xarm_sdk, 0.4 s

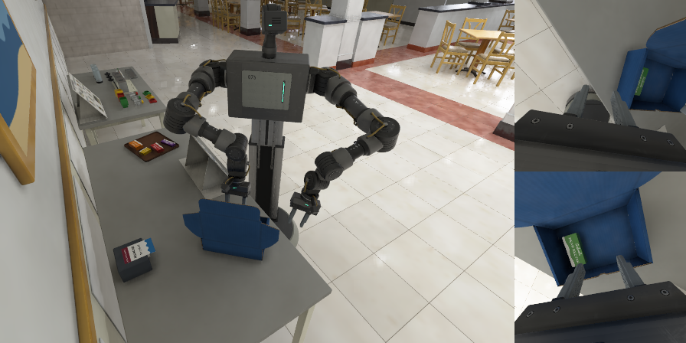R 507 -75 936, 24 -1 -97, -13 -99 -2, 58. L 534 182 921, 19 -26 -95, -7 -96 26, 41. Base. Camera 1301 96 1764, -78 -8 -62, -12 99 3
right.set_servo_cartesian([507.2, -75.3, 936.1, -179.0, -14.0, -7.7])
right.set_gripper_position(452)
left.set_servo_cartesian([534.2, 181.6, 921.2, 164.8, -11.5, -0.8])
left.set_gripper_position(317)
base.move(0.0, 0.0, 0.0)

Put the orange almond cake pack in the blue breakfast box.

right.set_servo_cartesian([475.4, -207.5, 951.5, -180.2, -12.5, -15.3])
right.set_gripper_position(475)
left.set_servo_cartesian([534.1, 181.7, 921.4, 164.8, -11.5, -0.8])
